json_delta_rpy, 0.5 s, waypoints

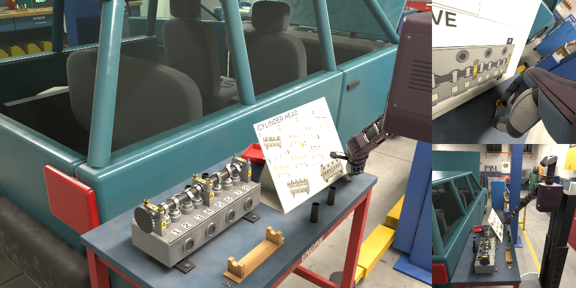R 355 -496 804, 0 0 -100, 32 -95 0, 4, tips 14 26 90, 15 48 91, 6 37 59, -8 34 53, -17 33 48. Base. Camera -116 878 1559, 57 -71 -41, -78 -63 2

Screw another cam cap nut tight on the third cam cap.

{"arm": {"position": {"x": 19.7, "y": 88.4, "z": 63.9}, "rotation": {"roll": -0.4, "pitch": 0.3, "yaw": 24.5}, "grip": 0.01, "thumb": {"thumb_x": 0.0, "thumb_y": 2.1, "thumb_z": -0.7}, "index": {"index_x": 1.0, "index_y": -4.1, "index_z": -1.8}, "middle": {"middle_x": 0.0, "middle_y": 0.1, "middle_z": -3.5}, "ring": {"ring_x": 0.0, "ring_y": 0.0, "ring_z": -1.9}, "little": {"little_x": 0.0, "little_y": 0.0, "little_z": -2.9}}, "base": {"forward": 0.1, "left": 0.0, "turn_left": 0.0}}
